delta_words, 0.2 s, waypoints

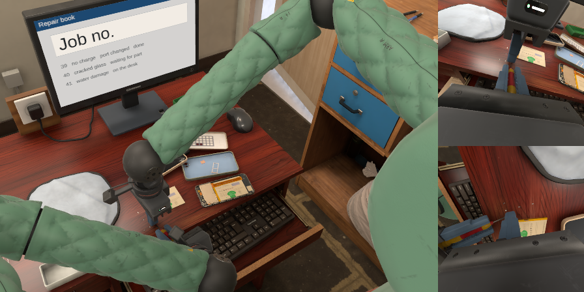R -129 810 543, 0 100 -1, -61 1 79, 0. L -97 803 502, -56 41 72, 79 0 61, 13. Base. Camera 824, 3 71 70, 100 -4 0

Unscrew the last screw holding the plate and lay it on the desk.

R down 2 tipaway 0 L right 0 tipaway 0 close 13 B500500500
